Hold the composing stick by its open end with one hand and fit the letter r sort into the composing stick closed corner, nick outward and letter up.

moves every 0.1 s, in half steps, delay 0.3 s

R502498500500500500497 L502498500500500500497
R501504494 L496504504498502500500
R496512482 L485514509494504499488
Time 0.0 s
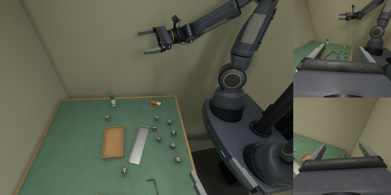C545 R494579422404508475473468591110e611527419 L544600292472507596596505528110e608537254

R487528463500500496500 L464530515486506499500
R477546446501498490489 L444544523478510498478
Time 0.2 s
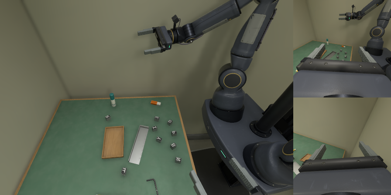C545 R494579422404508475473468591110e611527419 L544600292472507596596505528110e608537254

R467568441502496480500 L429558530472514497500
R459586448503494468490 L421564531468516499468
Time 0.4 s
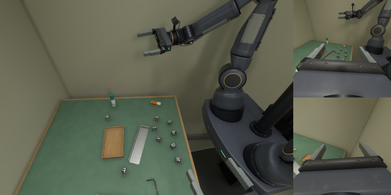C545 R493581420404509475473468591107e610527419 L541602293474510596596505526110e607538253

R453594460506492458500 L421566531468516499500
R453598468506490454490 L421564531468516497481
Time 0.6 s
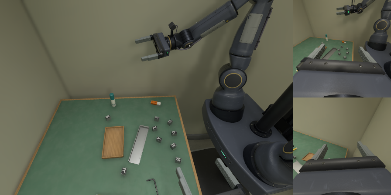C545 R490586413404513474471469590099e607527421 L534608296478519596598507521109e602540252

R456596474504492456500 L423562529468514497500
R458594476504492458500 L425562529468514499500
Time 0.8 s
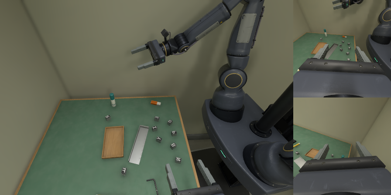C545 R485596408408526472465472589089e599527424 L526615299484530594599508514080e594543251

R458590476503494462489 L427560527470514499490
R456590476505494464500e399528485 L425560525470514499500
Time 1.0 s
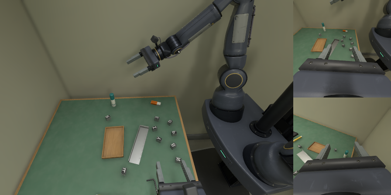C545 R480606405414541469457477587079e591529426 L517622302491540591599508507068e585547251

R454594474505494464490e392528456 L421562527468514497490
R454596472505494466500e389534440 L419566527468514497500
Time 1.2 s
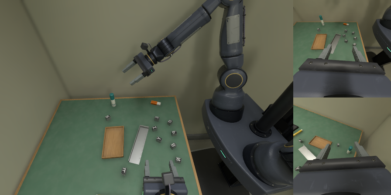C545 R475617402422554468452482586072e581531428 L509629305496550586600508500061e576550254

R456594476503496470488e395542436 L423564527468516499488
R456592476502496474500 L423562527468516499500
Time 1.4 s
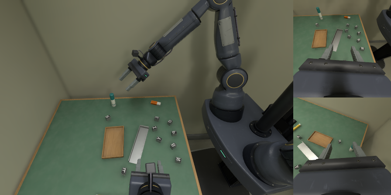C545 R471624400428562467449486585068e571535428 L503633307499557582600507496058e568555258

R460582476502496478500 L438556524472512499500
R466566477501498486500 L462550525480510500500
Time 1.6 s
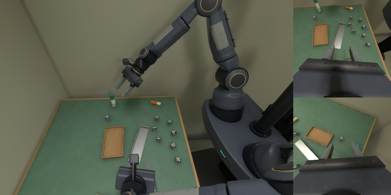C545 R465637397440572467445492583051e559538422 L492642311506568573599505488041e559560265

R476548482501498492500 L484540523486506501500
R485530489500500496500 L496530518492504499500
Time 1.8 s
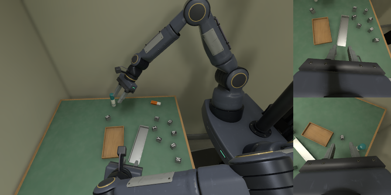C545 R460647394447578466443497582046e549543415 L484649314510576564598502481036e550567272

R493514493 L501516508
R498506496 L504506502
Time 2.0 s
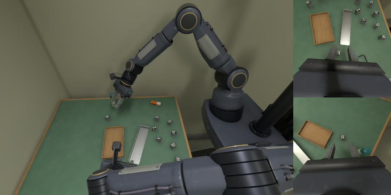C545 R456653392451580466442499582046e541548410 L480654317513580559597501478036e546573278

L504500500
hold
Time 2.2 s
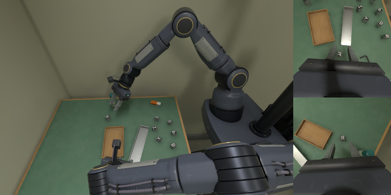C545 R455656391453581466442500582046e538552409 L480657318514581557597500477036e544576281

hold
hold
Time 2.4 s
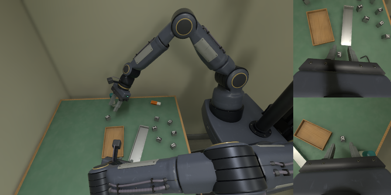C545 R454657391452581466442500582046e537552409 L480657318514581557597500477036e543576281

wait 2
R502496498 L504496498
R504494498
hold
R502498500 L504498500
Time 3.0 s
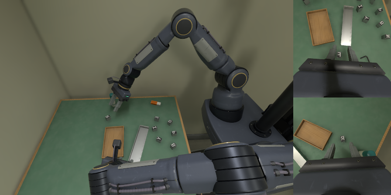C545 R454657391452581466442500582046e537552409 L480657319514581557597500477036e544576281

hold
R502500498500500500497 L502500500498500502496
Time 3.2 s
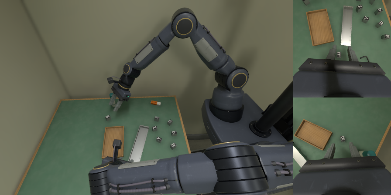C545 R455656391452581466442500582046e537552409 L480657318514581557597500477036e544576281

R496506496 L501508506
R489514489 L503518516500500500484
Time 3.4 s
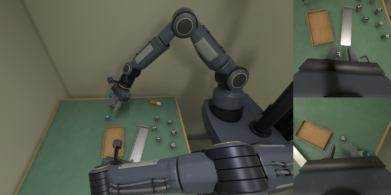C545 R455656391452581466442500582046e538552409 L481657319514581557597500477036e544576281

R476528482502502498500 L505536531500500500500
R468540475502502498493 L506548541
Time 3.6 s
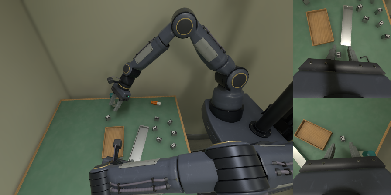C545 R455657390452581466442500582046e537552409 L481657319513582556597500477036e544575281

R470542475 L506550541
R478538482 L505544533
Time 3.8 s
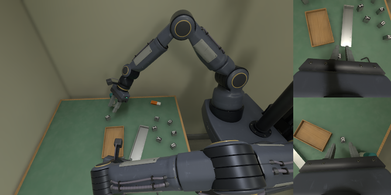C545 R453658390452581466442500582043e536554408 L481659320513582556597500477020e543576282

R485528489 L504532520
R493518493 L505522511
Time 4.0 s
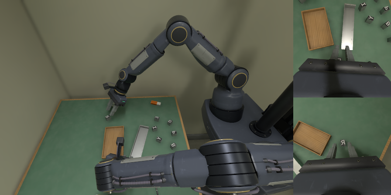C545 R449664386453582467443500582036e532558405 L481666325513582556597500477020e542578284

R498506498 L502508504
hold
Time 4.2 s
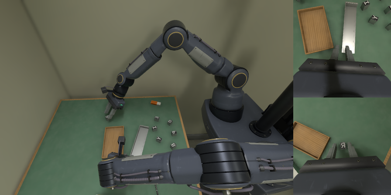C545 R447668385453582467443500582036e529562403 L481670329513582556597500477020e541581286

R502498500
R502498500500500500464 L504498498500500500480
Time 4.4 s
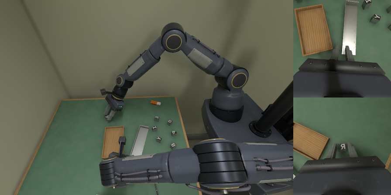C545 R446669384453582467443500582036e528564403 L482672330513582556597500477020e540582287

hold
hold
hold
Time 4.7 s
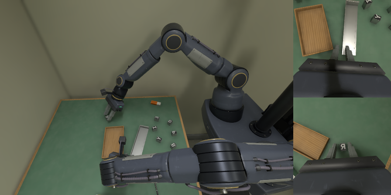C545 R446669384453582467443500582036e528564403 L481672330513582556597500477020e540583287

hold
hold
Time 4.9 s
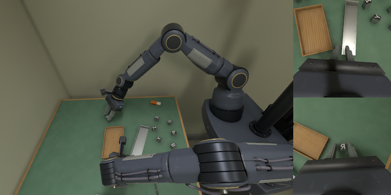C545 R446669384453582467443500582036e528564403 L482672330513582556597500477020e540582287

hold
hold
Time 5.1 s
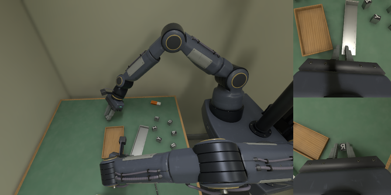C545 R446669384453582467443500582019e528564403 L482672330513582556597500477009e540582287

R504484498
R511468495500502500500
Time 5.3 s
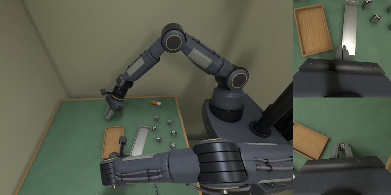C545 R446669384453582467443500582017e528564403 L482672330513582556597500477002e540582287

R529452489500510500500
R550448480500520500500
R573462471500534500500
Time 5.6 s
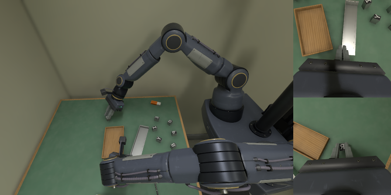C545 R446669384453582467443500582017e528563403 L482672330513582556597500477002e540582287

R592484462500544500500
R602498461500548500500
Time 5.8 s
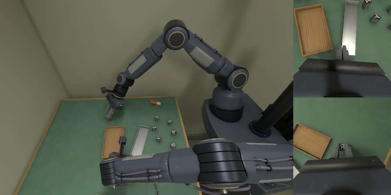C545 R448664383452582469445500584017e531559402 L482672330513582556597500477002e540582287

R606500464500550500500
R608502462500550498500
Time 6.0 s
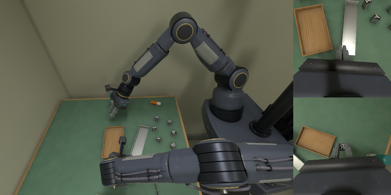C545 R455659381448582474456500590017e537552400 L482672330513582556597500477002e540582287

R608502462500550498500
R606502462500548500500
